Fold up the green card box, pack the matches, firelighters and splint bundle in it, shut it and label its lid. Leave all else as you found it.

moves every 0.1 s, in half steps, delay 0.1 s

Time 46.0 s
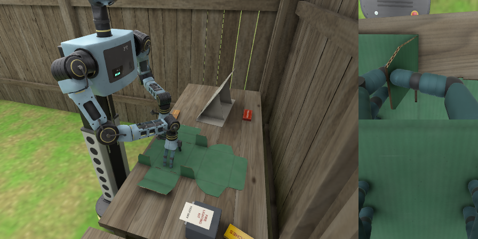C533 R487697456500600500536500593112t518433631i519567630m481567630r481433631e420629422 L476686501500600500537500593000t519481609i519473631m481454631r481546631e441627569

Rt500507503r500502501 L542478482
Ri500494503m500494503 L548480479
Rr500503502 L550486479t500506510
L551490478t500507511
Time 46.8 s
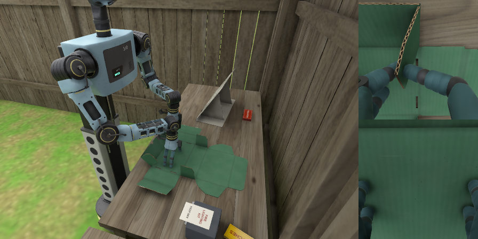C533 R487697456500600500537500593112t518434631i519567631m481567631r481433631e420629422 L490682496500600500537500593000t519492622i519479630m481454631r481546631e450629561

Ri500492502 L549524481
Rt501507502 L545528483
Rm500493503 L543532484
Ri500492503 L539536483
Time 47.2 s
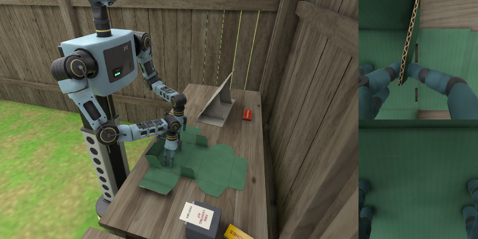C533 R487697456500600500537500593112t519434631i519567630m481567631r481433631e420629422 L497686493499600500537500593000t519493624i519480630m481454631r481546631e455630557

Rt500508503 L533536486
Ri500491503m500492503r500505502 L524528490
hold
Ri500491503
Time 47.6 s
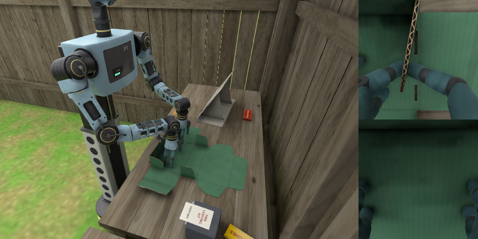C533 R487697456500600500537500593112t519434631i519567630m481567631r481433631e420629422 L501690491499600501537500593000t519493625i519480630m481454631r481546631e458630553

hold
Rm500492503
hold
Ri500491504r500506503 Lt500494496i500512496
L501500497t500498499i500504499
L501498497t500501501i500499501m500499500r500501500
Rm500491503 Lr500499500
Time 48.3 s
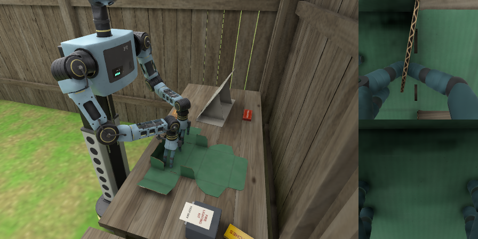C533 R488697456500600500537500593112t519434631i519567631m481567631r481433631e420629422 L502691491500600500537500593000t519494625i519479630m481454631r481546631e458630553

Ri500490503 L498496501
L493492503
L489486505t500518505i500491501
Rr500507502 L494482501t500530507i500484501
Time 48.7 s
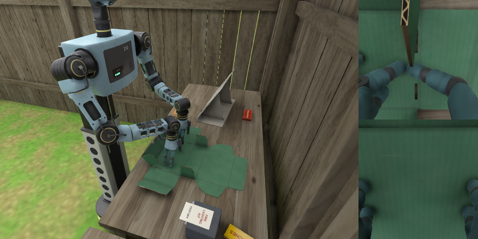C533 R488697456500600500537500593112t519434631i519566631m481566631r481433631e420629422 L501690491500600500537500593000t519495626i519478631m481454631r481546631e458630553

L507482495t500534506i500481501
L540486483t500530502i500484500r500501500e523502473
L572490471t500523499i500489499e544498451
L596494461t500516499i500493499
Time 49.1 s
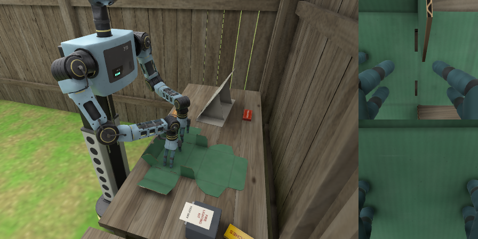C533 R488697456500600500537500593112t519434631i519566631m481566631r481433631e420629422 L502687491500600500537499593050t519528633i519462632m481454631r481546631e458630553

Rt500509503r500507503 L607496456t500510499
L611496454i500497500
Rr500508503 L604496458
L572496471
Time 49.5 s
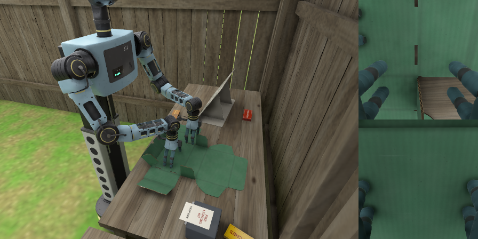C533 R488697456500600500537500593112t519434631i519566631m481566631r481433631e420629422 L518687485500600501537499593073t519544632i519455631m481454631r481546631e469628542

L540496483t500501500
hold
hold
Ri500490503
